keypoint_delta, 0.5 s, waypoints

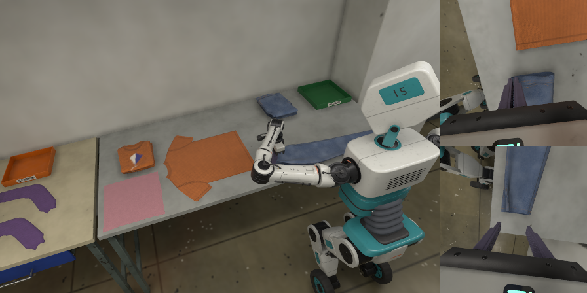R 911 1013 1269, 0 100 0, -30 0 95, 71. L 210 1098 1055, -1 100 0, -30 0 95, 3. Base. Camera 1936, -5 67 74, 100 8 0

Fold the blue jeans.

R500500500500500500500500500 L500500500495500515504500485 B500500500
